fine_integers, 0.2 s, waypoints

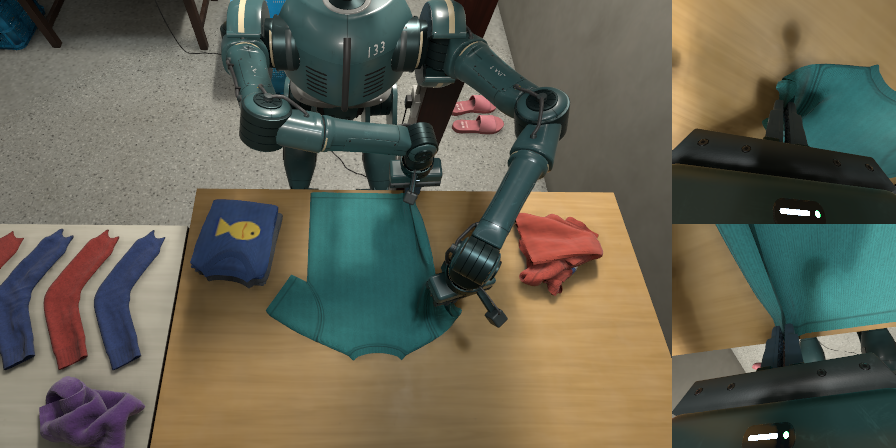R 324 165 28, -1 11 -99, -1 -99 -11, 5. L 592 212 68, 3 7 -100, 29 -96 -6, 5. Base. Camera 804 -35 859, -43 2 -90, 1 100 2
32430,16492,2798,-30331,130,128,494,59239,21224,6769,-30398,-4470,-573,454,0,0,0

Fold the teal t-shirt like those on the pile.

32410,15254,3466,-29365,122,166,645,59187,17049,8777,-30041,-1893,-1033,576,-28,-24,1
